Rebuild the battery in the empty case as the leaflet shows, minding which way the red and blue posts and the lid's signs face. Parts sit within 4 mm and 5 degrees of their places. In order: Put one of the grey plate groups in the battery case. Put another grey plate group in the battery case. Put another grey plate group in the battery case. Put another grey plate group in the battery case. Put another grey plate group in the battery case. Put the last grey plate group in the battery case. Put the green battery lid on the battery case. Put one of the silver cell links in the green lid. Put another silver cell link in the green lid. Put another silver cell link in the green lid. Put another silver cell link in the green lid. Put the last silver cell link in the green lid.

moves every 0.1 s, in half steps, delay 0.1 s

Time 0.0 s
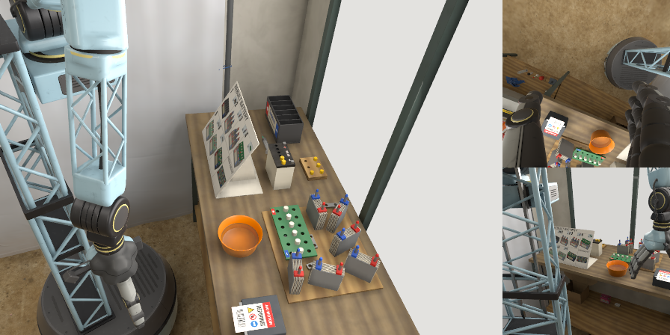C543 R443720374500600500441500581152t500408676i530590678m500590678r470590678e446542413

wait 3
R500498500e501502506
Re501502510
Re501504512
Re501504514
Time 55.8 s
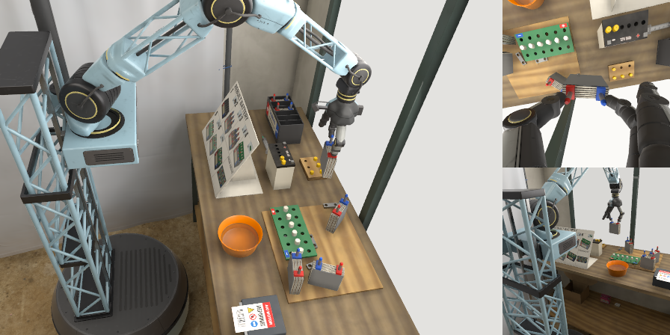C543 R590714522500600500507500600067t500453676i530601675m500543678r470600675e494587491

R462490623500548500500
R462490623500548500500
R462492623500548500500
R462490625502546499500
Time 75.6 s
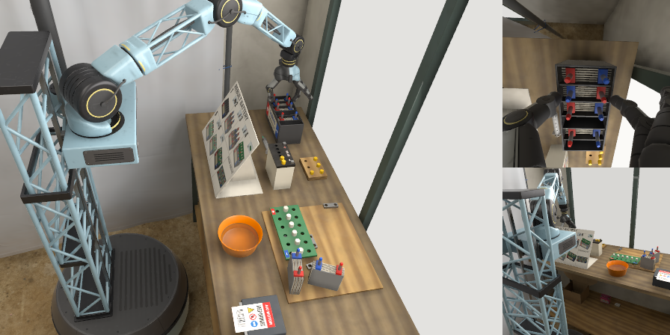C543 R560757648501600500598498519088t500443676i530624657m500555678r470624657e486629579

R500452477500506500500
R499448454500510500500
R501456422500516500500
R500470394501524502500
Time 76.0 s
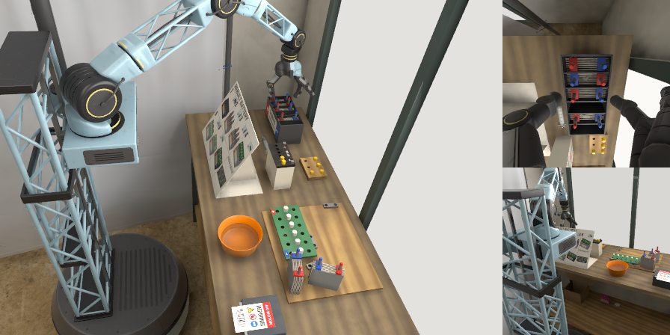C543 R560747641502600501599498514088t500443676i530624657m500555678r470625657e484620576

R502482377501528502500
R500490371501530502500
R499494367499530503500
R499494367499530503500
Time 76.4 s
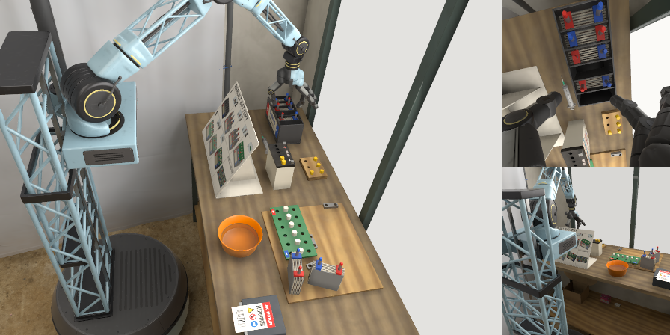C543 R560744615502600501600499493088t500443676i530624657m500555678r470625657e484604565

R501494367498530501500
R502494368498530501500
R500494369498530501500
R500494369501530502500
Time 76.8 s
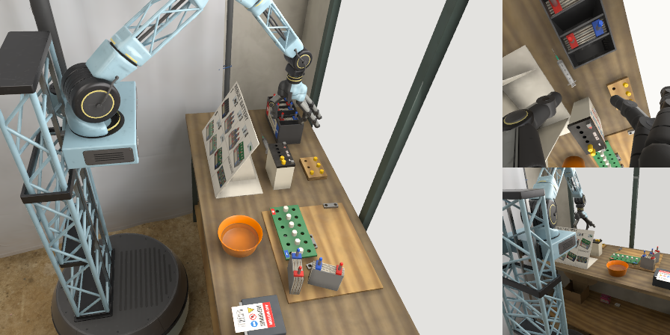C543 R560743587501600501596499471088t500443676i530624657m500555678r470625657e484594553

R499496367501530502500
R501496367498530501500
R499498367498528501500
R500498369499530503500
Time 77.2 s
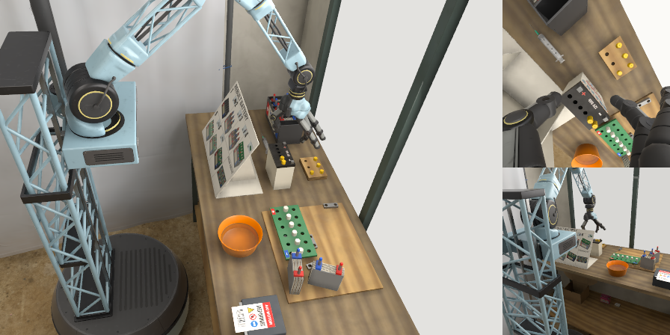C543 R560742559501600501587499451088t500443676i530624657m500555678r470625657e484587541

R501500367501530502500
R502500368500530500500
R500500369498530501500
R500500369498530501500
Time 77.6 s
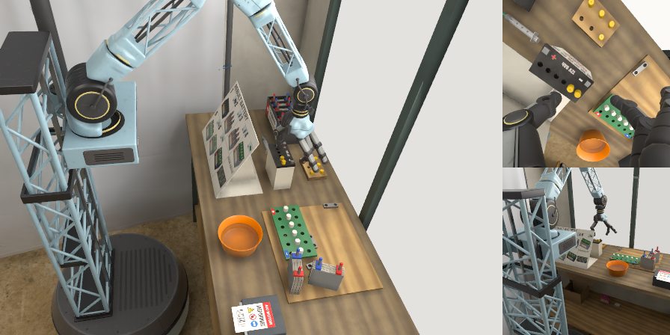C543 R560742531501600501574500433088t500443676i530624657m500555678r470625657e486583528

R501502367500530500500
R501500367500530500500
R499500367499530503500
R500502369499530503500
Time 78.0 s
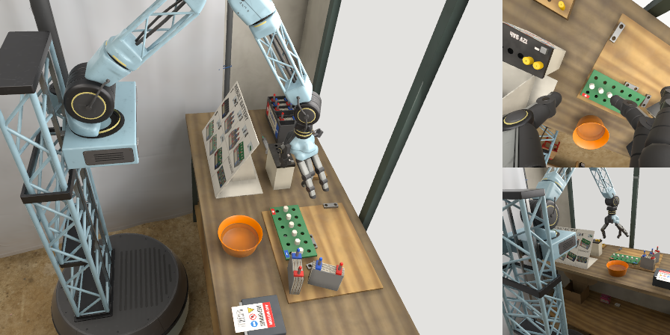C543 R560742503501600501558500418088t500443676i530624657m500555678r470625657e488582515

R502502368500530500500
R499502367500530500500
R499500367498530501500
R500502369498528501500e512512435
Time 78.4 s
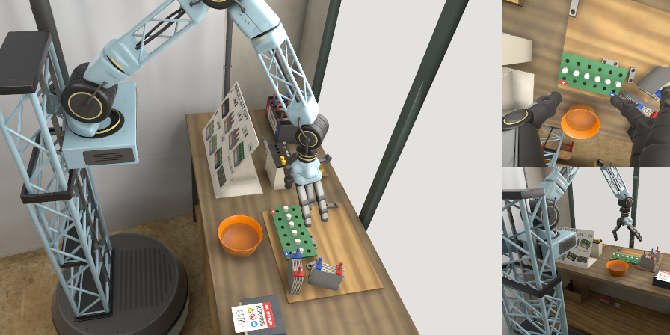C543 R560743475500600501538501407088t500443676i530624657m500555678r470625657e491584502

R502502368500528500500
R501502367500530500500
R501502373498530501500
R500502382497528499500
